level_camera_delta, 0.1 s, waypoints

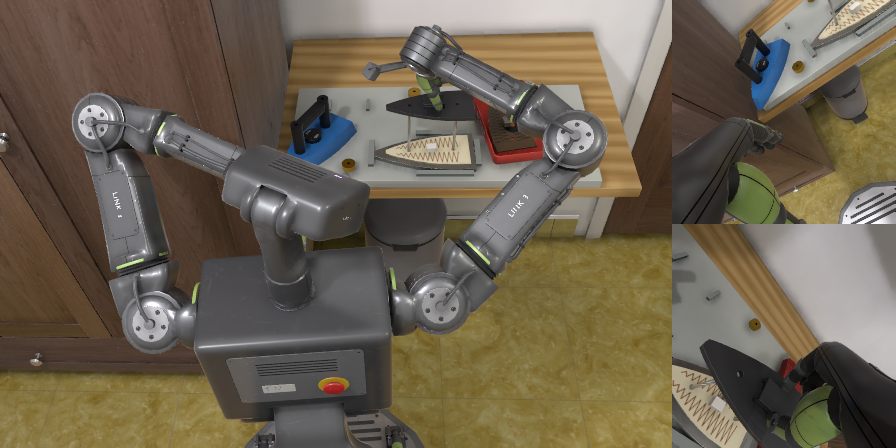R 141 895 1063, 28 96 -1, 2 1 100, 11, tips 16 29 124, 15 66 125, 7 45 63, -11 43 56, -22 42 51. L -127 942 779, 0 99 -12, 4 -12 -99, 96, tips 15 12 123, 21 -106 124, 4 -106 125, -13 -107 122, -28 -104 102. Base. Camera 1074, -5 77 64, 100 7 0

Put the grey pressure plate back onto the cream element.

R500522500501501501489t502537483i508461480m500500500r500500500l500500500 L500500500500500500500 B500500500
